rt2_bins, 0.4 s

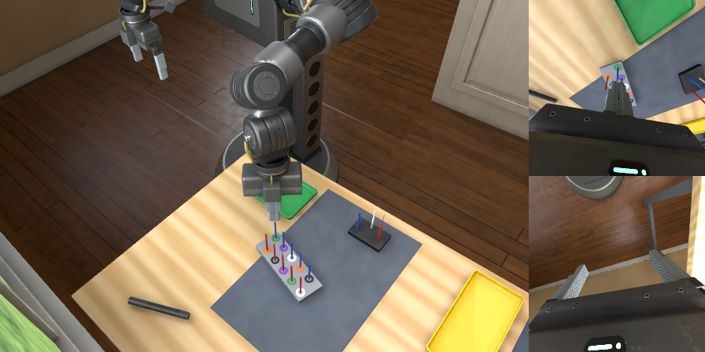R 492 84 194, 0 0 -100, 0 100 0, 110. L 552 602 102, 7 8 -99, -73 68 0, 0. Camera 901 1006 812, -42 -52 -74, -73 68 -5

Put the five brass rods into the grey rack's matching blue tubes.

0 128 128 128 128 128 128 0 128 128 126 128 128 128 246
